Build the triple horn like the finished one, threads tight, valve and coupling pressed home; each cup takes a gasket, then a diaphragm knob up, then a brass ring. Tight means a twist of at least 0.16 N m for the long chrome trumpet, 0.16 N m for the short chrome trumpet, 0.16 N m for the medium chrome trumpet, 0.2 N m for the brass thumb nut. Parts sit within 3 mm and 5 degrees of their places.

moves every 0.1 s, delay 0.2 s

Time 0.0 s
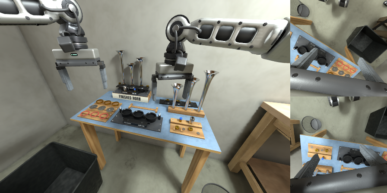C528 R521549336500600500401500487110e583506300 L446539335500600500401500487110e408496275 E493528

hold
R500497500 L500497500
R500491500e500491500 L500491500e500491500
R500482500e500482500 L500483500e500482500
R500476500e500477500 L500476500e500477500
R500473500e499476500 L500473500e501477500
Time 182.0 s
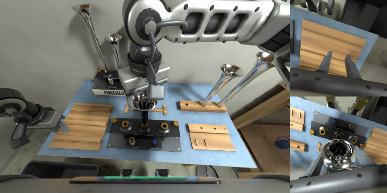C552 R498570298500600500406500465079e569520308 L407612289500600500400500497036e369536231 E500552

R500502500500559500500
R500502500500559500500e499488497
R500502500500560500500
R500502500500560500500
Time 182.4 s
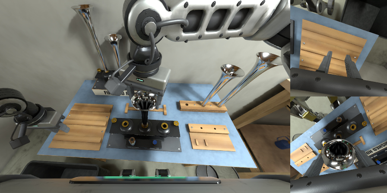C552 R498570298500600500412500548079e569517308 L407612289500600500400500497036e369536231 E500552

R500502500500559500500
R500502500500559500500
R500502500500560500500e498487496
R500502500500560500500
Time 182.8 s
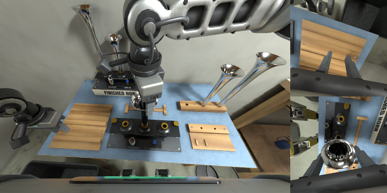C552 R498570298500600500479500598079e569512306 L407612288500600500400500497036e369536231 E500552

R500502500500559500500
R500502500500559500500
R500502500500559500500e497484494
R500502499500559500500
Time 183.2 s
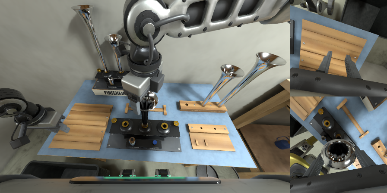C551 R498570298500600500560500580079e569507305 L407612288500600500400500497036e369536231 E500552

R500502499500559500500
R500502500500560500500
R500502499500560500500
R500502499500559500500e494482491
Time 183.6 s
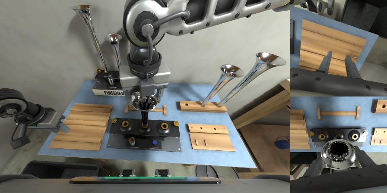C552 R498571298500600500600500508079e568500302 L407613288500600500400500497036e369536231 E500552

R500502500500559500500
R500502500500555500500
R499501500500536500500
hold
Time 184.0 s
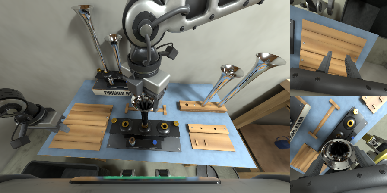C552 R498571298500600500571500430079e566494299 L407613288500600500400500497036e369536231 E500552

R500501500500503500500
hold
R499502500500500500513
hold
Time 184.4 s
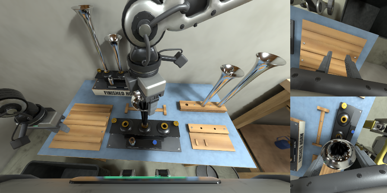C552 R498571298500600500546500411079e565491297 L407613288500600500400500497036e369536231 E500552

hold
hold
R501500499500496500500
R501500500500476500500
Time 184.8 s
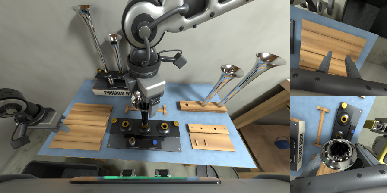C552 R497571298500600500546500411092e565491297 L407613288500600500400500497036e369536231 E500552

R500500500500454500500
R500500501500443500500
R500500500500441500500
R500500500500441500500
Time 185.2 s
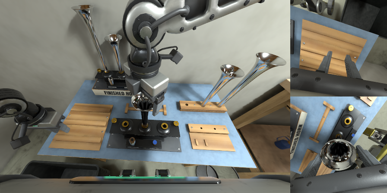C552 R498571298500600500573500431092e566494299 L407613288500600500400500497036e369536231 E500552

R500500500500440500500
R500500500500440500500e502513505
R500500500500441500500
R500500500500441500500
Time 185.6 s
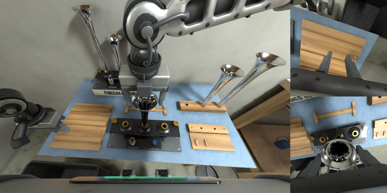C552 R498571298500600500599500511092e568502303 L407613288500600500400500497036e369536231 E500552

R500500501500440500500
R500500500500440500500
R500500500500441500500e501511504
R500500500500441500500
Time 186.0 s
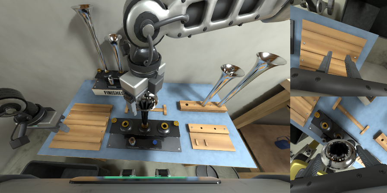C552 R498571298500600500556500583092e569507305 L407612288500600500400500497036e369536231 E500552

R500500500500440500500
R500501500499440500500
R500500500500440500500
R500500500500441500500e499508502
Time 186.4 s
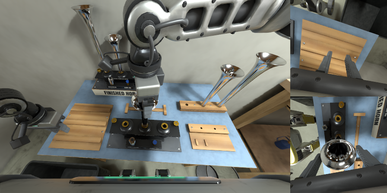C552 R498571298500600500473500596092e569513307 L407612288500600500400500497036e369536231 E500552

R500500499500441500500
R500500500500440500500
R500500500500440500500
R500500500500440500500
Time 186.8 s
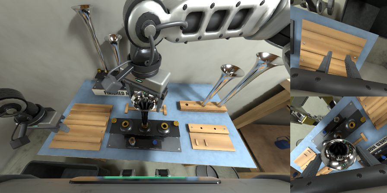C552 R498571298500600500409500542092e569517308 L407612288500600500400500497036e369536231 E500552

R500500500500441500500e497506501
R500501500500441499500
R500500500500440500500
R500500500500440500500
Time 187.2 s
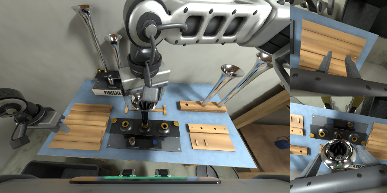C552 R498571298500600500410500457092e569521308 L407612288500600500400500497036e369536231 E500552

R500500500500444500500
R500500500500465500500
R500500500500487500497
hold
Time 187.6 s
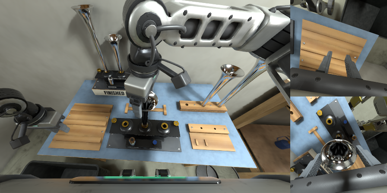C552 R498571298500600500473500404092e568525309 L407612288500600500400500497036e369536231 E500552

R500500500500500500497
hold
R500500500500500500497
hold
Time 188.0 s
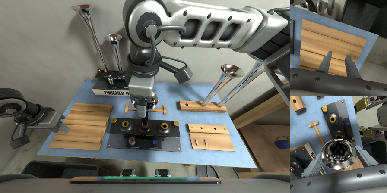C552 R498571298500600500485500401086e568525309 L407612288500600500400500497036e369536231 E500552

R500500500500500500497
hold
R500500500500500500497
hold
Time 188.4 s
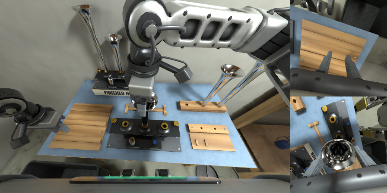C552 R498571298500600500485500401080e568525309 L407612288500600500400500497036e369536231 E500552

R500500500500504500497
R500500500500524500500
R500500500500546500500e501492499
R500501500500558500500
R500501500500560500500
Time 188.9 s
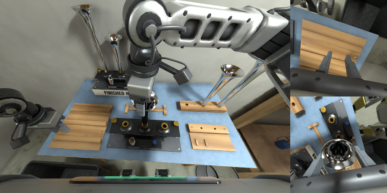C552 R498571298500600500471500404079e568525309 L407612288500600500400500497036e369536231 E500552

R500501500500560500500
R500501500500559500500e500490498
R500501500500559500500
R500501500500560500500
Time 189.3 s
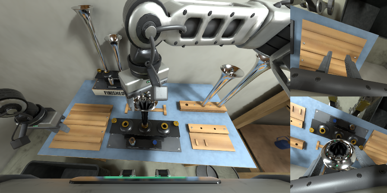C552 R498571298500600500409500459079e569522309 L407613288500600500400500497036e369536231 E500552

R500501500500560500500
R500501500500560500500e500488497
R500501500500560500500
R500501500500560500500
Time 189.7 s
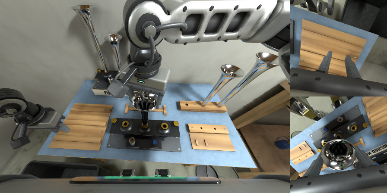C552 R498571298500600500410500543079e569518308 L407613288500600500400500497036e369536231 E500552

R500501500500559500500
R500501500500559500500
R500501500500560500500e499486496
R500501500500560500500
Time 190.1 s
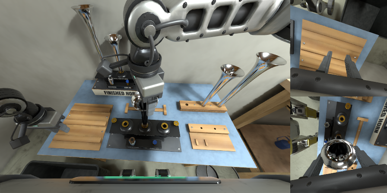C552 R498571298500600500474500597079e569513307 L407612288500600500400500497036e369536231 E500552

R500501500500560500500
R500501500500559500500
R500501500500559499500
R500501500500560500500e496483493
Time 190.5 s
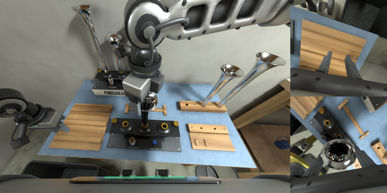C551 R498571298500600500558500582079e569508305 L407613288500600500400500497036e369536231 E500552

R500501500500560500500
R500501500500560500500
R500501500500560500500
R500501500500559499500
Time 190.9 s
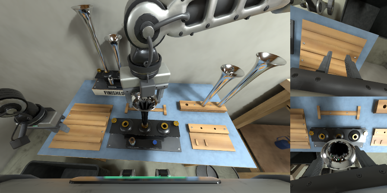C552 R498571298500600500600500509079e568501302 L407612288500600500400500497036e369536231 E500552

R500501500500559499500
R500501500500556500500
R500501500500536500500
hold
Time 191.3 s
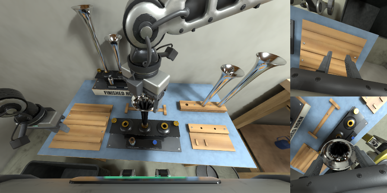C552 R498571298500600500571500430079e567495299 L407612288500600500400500497036e369536231 E500552

hold
hold
R500501500500500499513
hold
